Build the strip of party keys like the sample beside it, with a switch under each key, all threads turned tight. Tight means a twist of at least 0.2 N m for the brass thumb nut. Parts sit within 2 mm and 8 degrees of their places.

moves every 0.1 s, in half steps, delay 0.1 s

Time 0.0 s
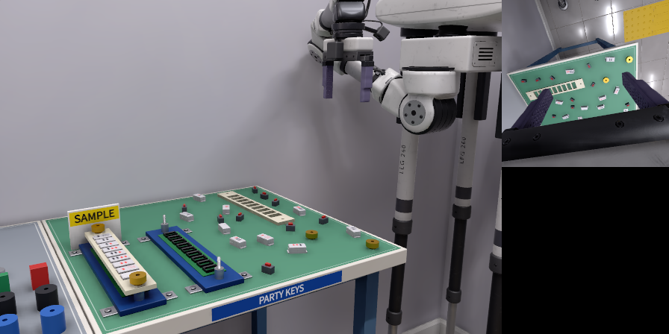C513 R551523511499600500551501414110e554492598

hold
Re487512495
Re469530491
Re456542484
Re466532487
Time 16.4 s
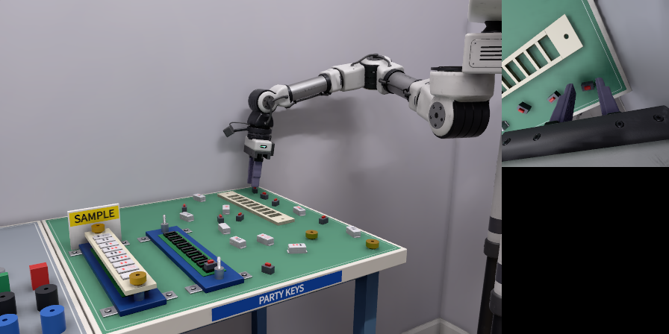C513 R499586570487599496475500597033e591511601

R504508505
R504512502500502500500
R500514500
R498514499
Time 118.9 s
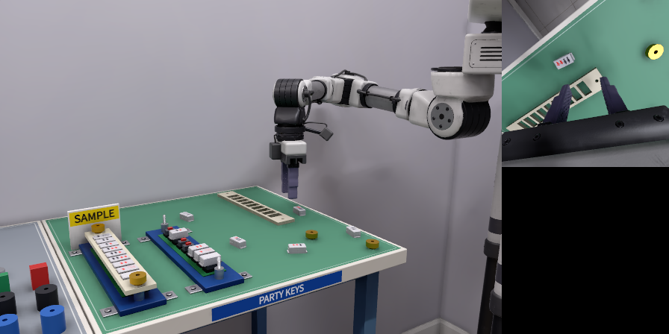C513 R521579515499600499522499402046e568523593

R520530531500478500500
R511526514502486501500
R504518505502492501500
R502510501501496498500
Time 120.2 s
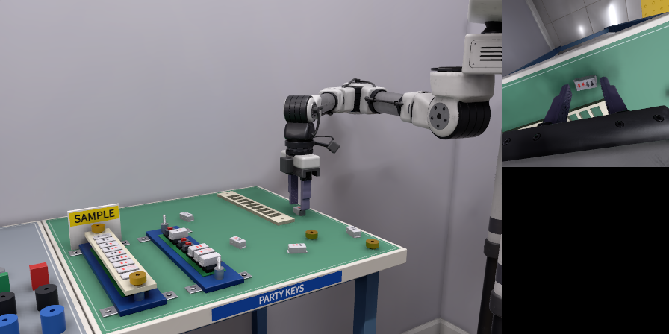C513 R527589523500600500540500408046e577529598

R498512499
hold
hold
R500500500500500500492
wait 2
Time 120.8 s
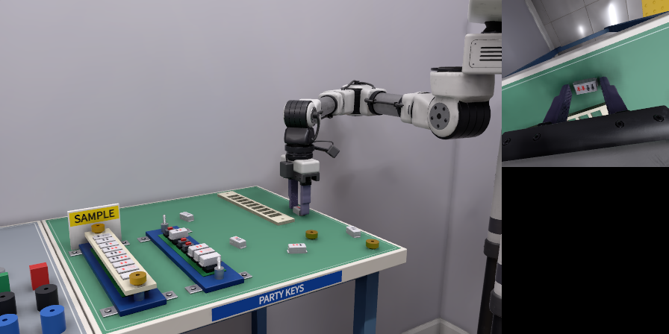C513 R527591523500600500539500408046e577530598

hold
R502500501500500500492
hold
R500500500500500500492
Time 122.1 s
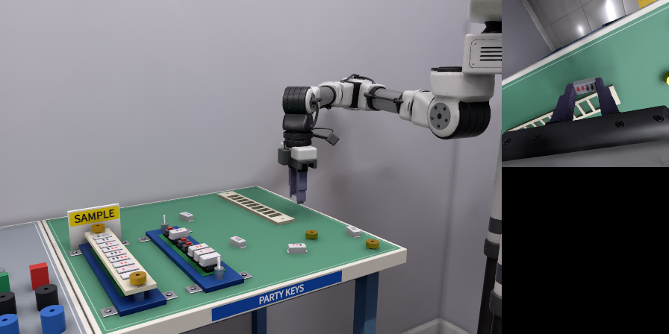C513 R525581520500600500529500404032e574525597

R431486415498548499500
R428496412500550500500
R428500412500550500500
R429502410499550502500
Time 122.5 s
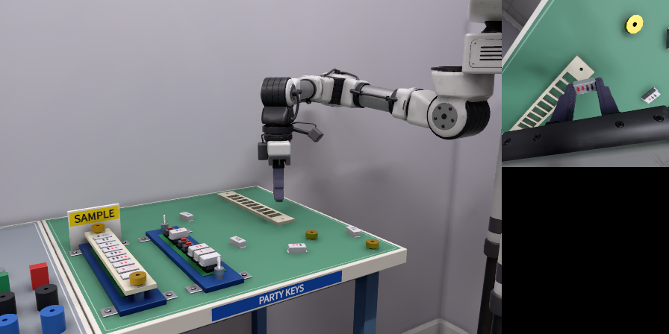C513 R511577504500600500494500400032e556521583

R428502409499550502500
R428504412501550503500
R428504412502550501500
R428502413500550500500
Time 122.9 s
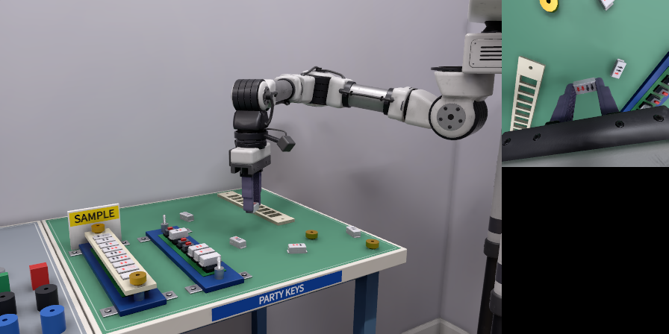C513 R496577485499600500459499409032e541520564

R426502412499550502500
R428504413501548503500
R436506420501544503500
R443508431501538503500
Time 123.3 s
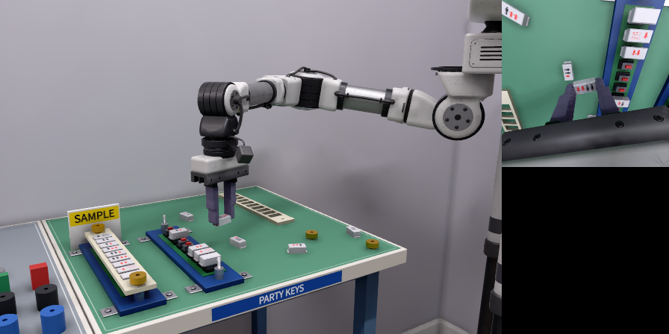C513 R481577466498600500430499429032e531520542

R454510449502530501500
R466512465502522501500
R481516481501514503500
R493516492
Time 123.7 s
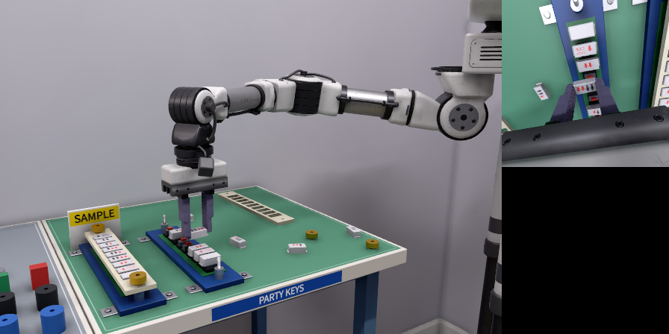C513 R471578454498600501415499447032e528521525

R498510499
hold
hold
R499504502
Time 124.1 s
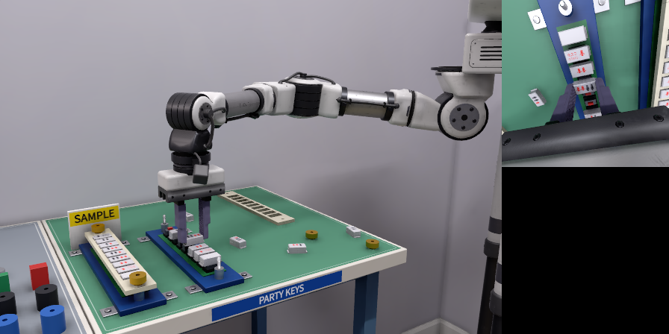C513 R470580453496600501414498449032e528522524

R499508502498500499500
R499512502
R500510500
R500510500
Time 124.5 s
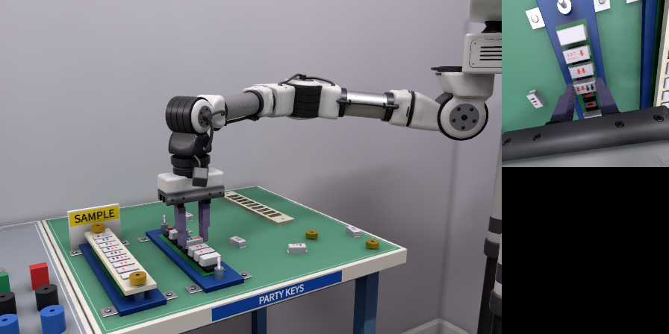C513 R470582454497600500414498449032e528523525

R500508500
R500508500
R500504500
R500504500
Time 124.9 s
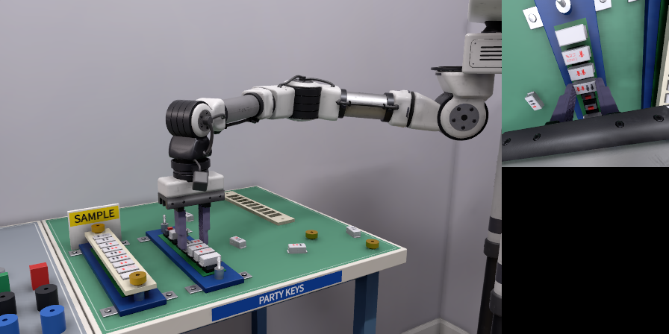C513 R470583454497600500414497449032e528524525

hold
hold
R500504500500500500511
hold
R500502500
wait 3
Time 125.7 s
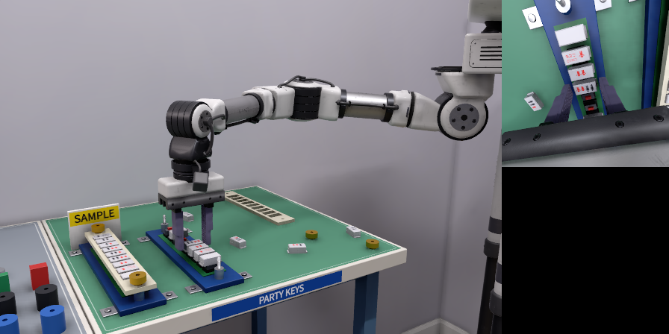C513 R470584454497600500414497449043e528524525

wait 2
R500484500500502500500
R503470504500506500500
R511470513501524498500
R524482524501544498503
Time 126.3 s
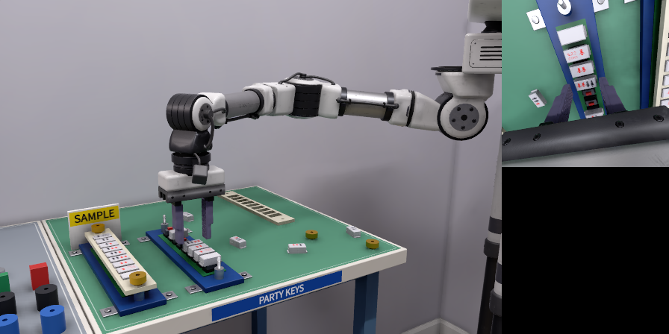C513 R471580454497600500412497452043e528522525

R534490531501562498500
R542494537501574498500
R544496541501578498500
R544498541501578498500e515494559
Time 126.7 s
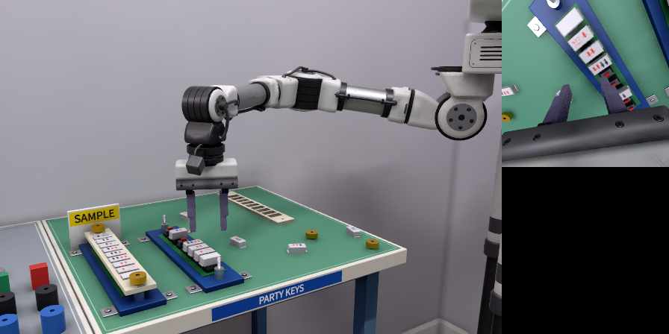C513 R478578461498600501400498496046e530519534

R544502541501578498500e515496555
R543508540501578498500e515496550
R536514534499572497500e514496543
R529520526499562497500e513498536
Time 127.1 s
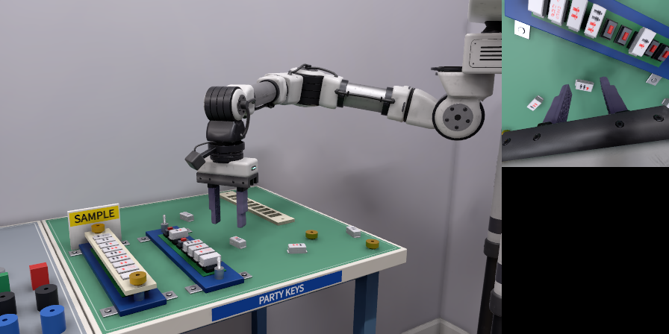C513 R487579469499600501413499550046e533518546

R519524516501548498500
R511522510501536498500
R504516505500524500500
R502510501500516500500
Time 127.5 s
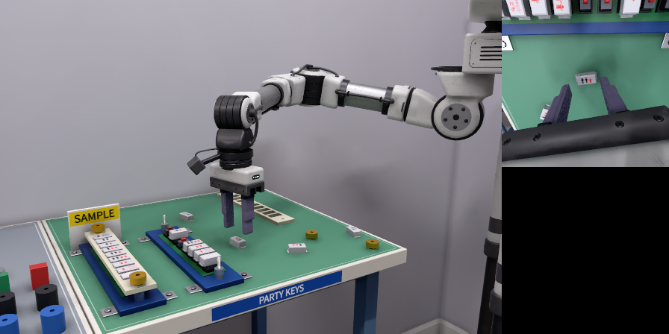C513 R491584472500600500434500575046e535518551

hold
R500502500
hold
hold
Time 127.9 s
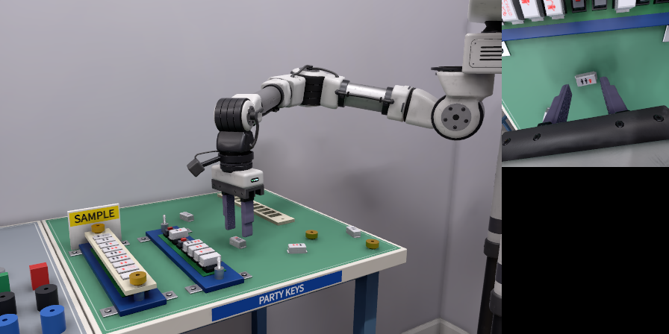C513 R491585472500600500438500578046e535518551

R498508499500502500500
R496516498
R496522498500502500500
R498522499
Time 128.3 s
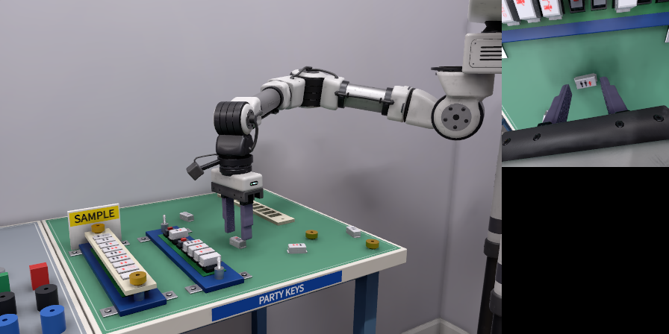C513 R490587472500600500438500579046e534519551

R500518500
R500512500
hold
hold
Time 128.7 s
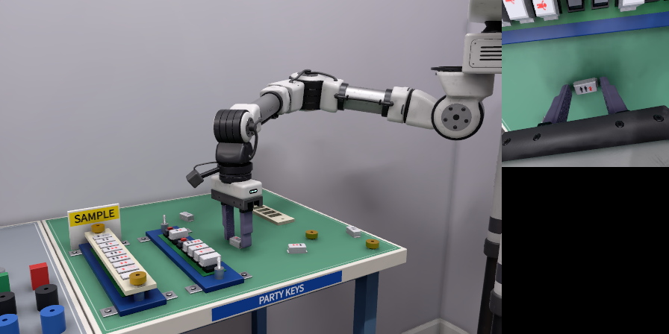C513 R490590472500600500439500579046e534521551

R499500502500500500492
hold
hold
hold
hold
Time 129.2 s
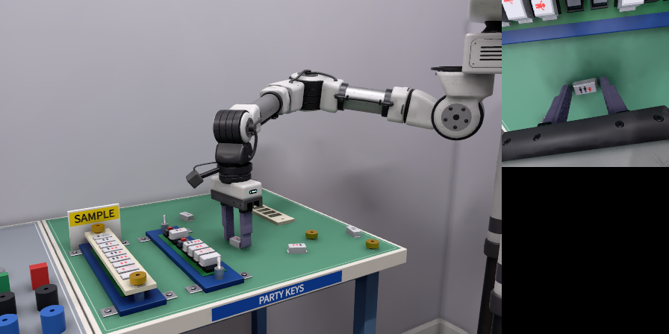C513 R490590472500600500439500579046e534521551

R500500500500500500492
hold
R500500500500500500492
hold
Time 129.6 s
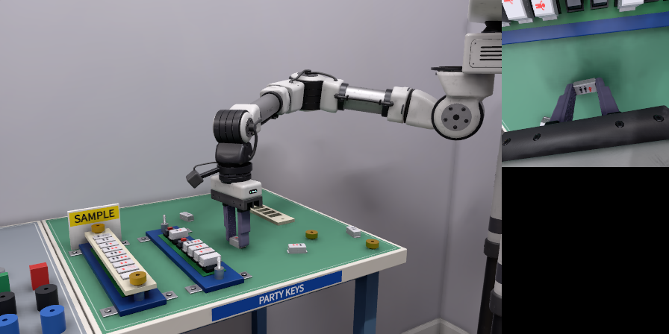C513 R490590473500600500439500579032e534521551

hold
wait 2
R500484500500502500500
R500470500500508500500
R498462499500526500500
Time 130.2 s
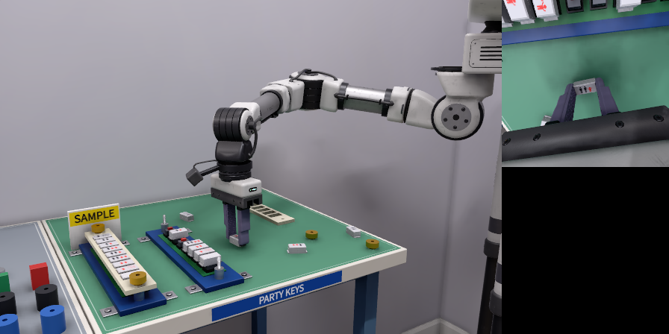C513 R490588472500600500440500580032e534520551

R493464496500546500500
R483466489500562500500
R473468482500572500500
R466474478500576500500
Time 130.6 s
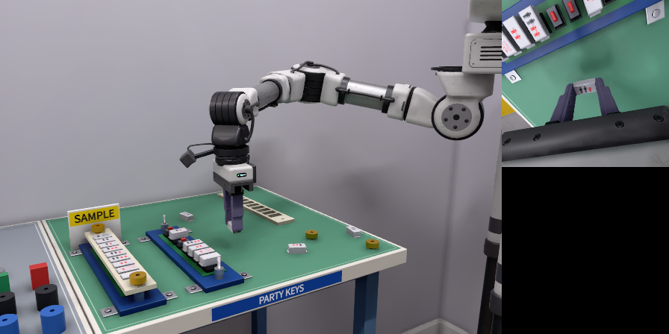C513 R488581471500600499471500596032e535516550

R461482475500578500500
R456492475502578501500
R456498473502578501500
R456502473502578501500
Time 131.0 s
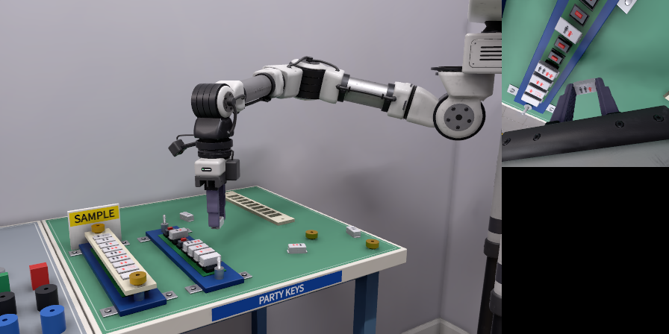C513 R479577466499600499527501596032e533513542

R456504473502578501500
R459504475502572501500
R466506478502562501500
R474508485501548503500
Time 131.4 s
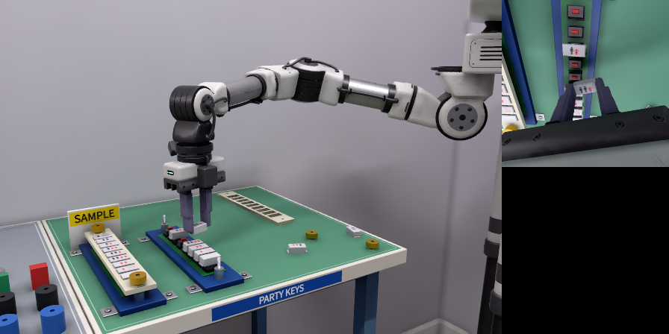C513 R471578460498600500572501569032e530513531

R483512489501534503500
R491512495500520500500
R496512498500510500500
R500508500
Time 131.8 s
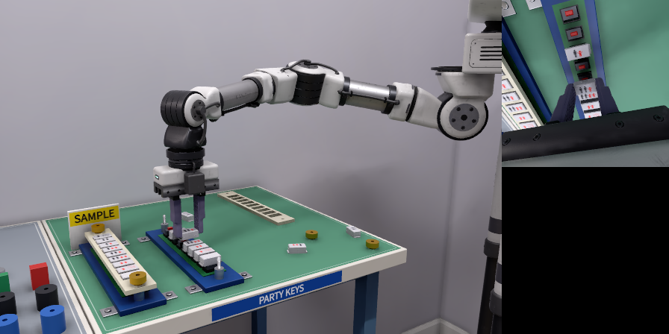C513 R467580459497600501586502551032e529515525

hold
hold
R499504502
R498510504499500497500
R498512504
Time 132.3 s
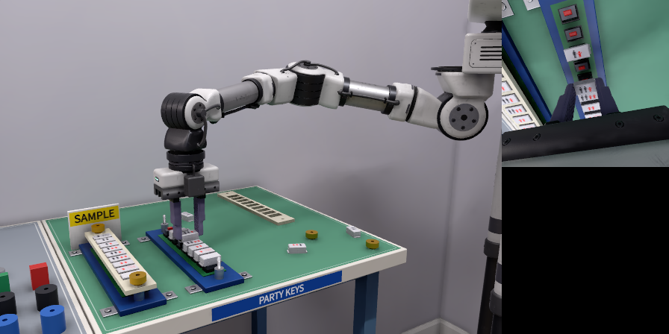C513 R467581459497600501586502551032e529515526

R500510500
R500508500
R500506500
R500506500
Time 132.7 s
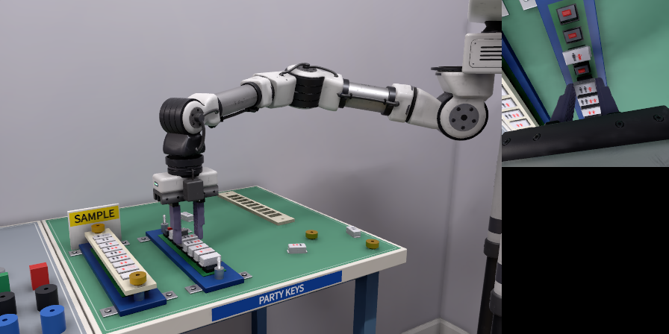C513 R467583459498600500586502551032e529516526

R500506500
hold
R500506500
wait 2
R500504500500500500511
hold
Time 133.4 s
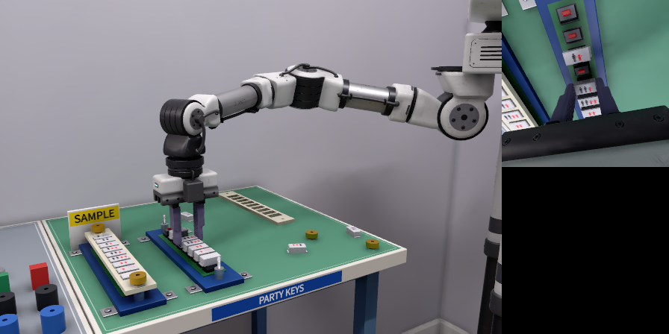C513 R467583459498600500586502551032e529517526

hold
R500502500
hold
hold
hold
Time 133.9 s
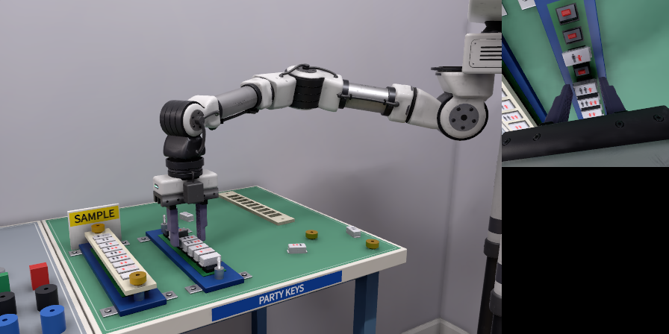C513 R467584459498600500586502551043e529517526

hold
R500484500500498500500
R504470500500492500500
R517470502500474500500
R532482503500452500503
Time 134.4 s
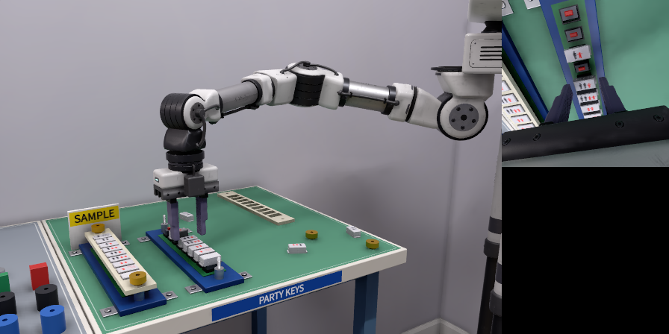C513 R468580459498600500584502555043e529515526

R546490506498434499500
R555492506498424499500
R560494506498420499500
R560496506498418499500
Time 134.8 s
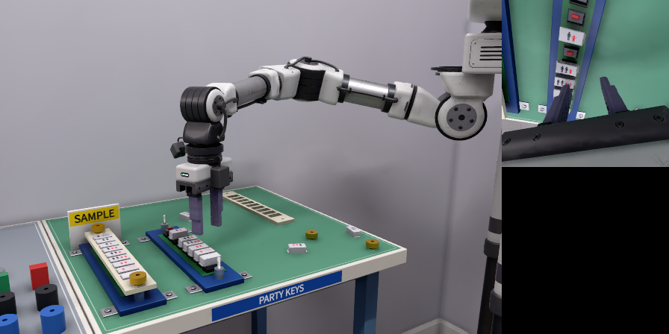C513 R478578460498600500549501587046e531513533

R559498508498418499500
R560498506497418501500
R560500506498420499500
R560500506500420500500
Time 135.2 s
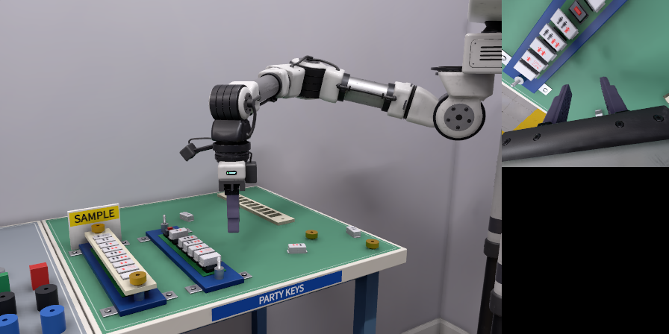C513 R491578461499600499491501600046e533512541

R559500508500418500500
R560498506498418499500
R560500506498418499500
R558502505500418500500
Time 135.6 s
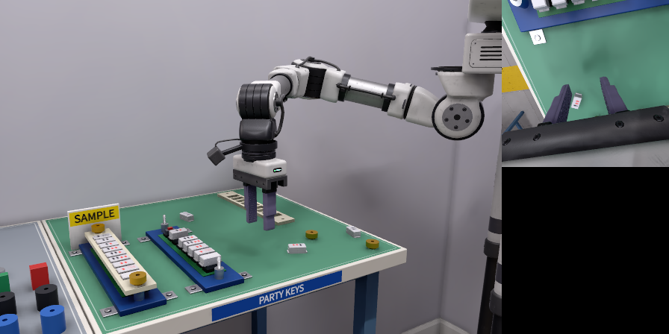C513 R503578462500600499437501578046e534513547

R557506507500418500500
R557510507500420500500
R549518505500428500500
R539522502500438500500
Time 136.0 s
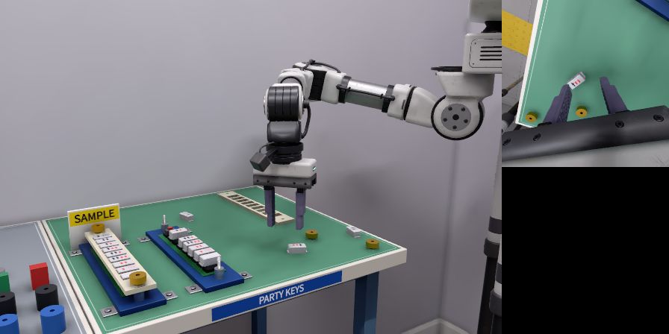C513 R515580464500600500405500530046e536515551

R526524502498450499500
R514522503498462499500
R505516503500476500500
R503510499500486500500
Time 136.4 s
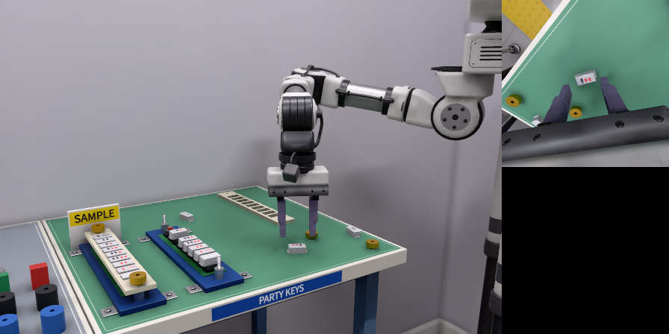C513 R520584464500600500400500497046e536518553

R501506498500492500500
R500502500
hold
hold
R498508499
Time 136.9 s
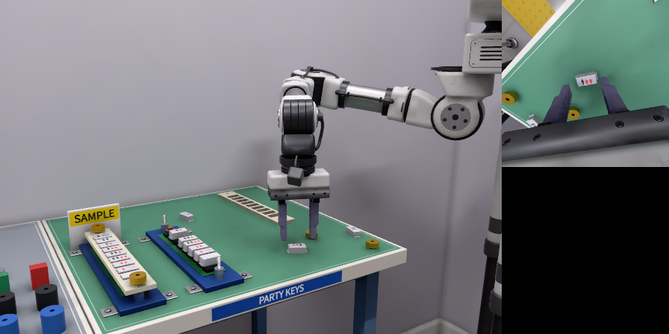C513 R520585464500600500400500492046e535519553

R496516495
R497522496
R499522497
R500518500
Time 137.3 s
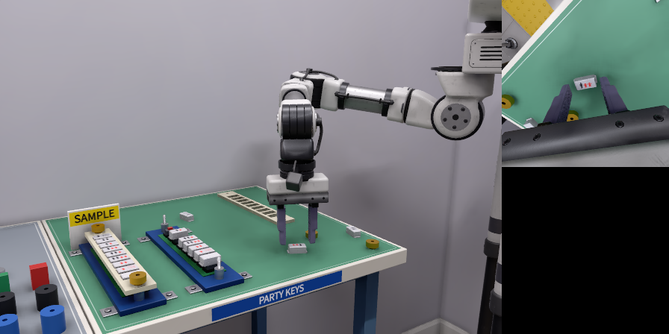C513 R519588464500600500400500492046e535520552

R498512499
hold
hold
R500500500500500500492
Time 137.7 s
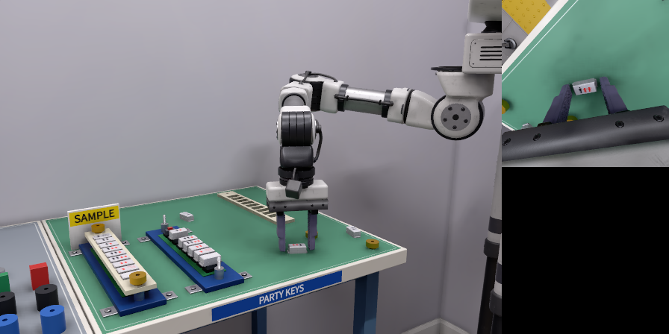C513 R519591463500600500400500492046e535522552

hold
hold
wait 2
R500500500500500500492
hold
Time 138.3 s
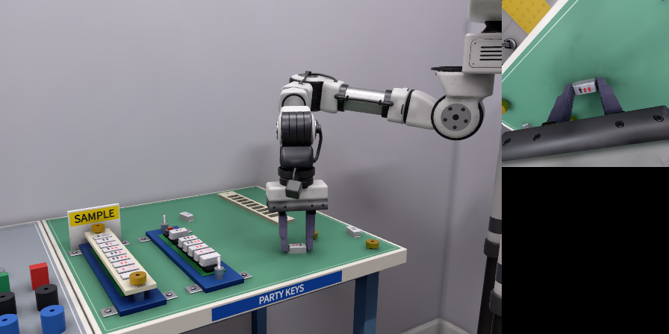C513 R519591463500600500400500492032e535522552

R500500500500500500492
hold
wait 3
R500484500500502500500
R500468500500510500500
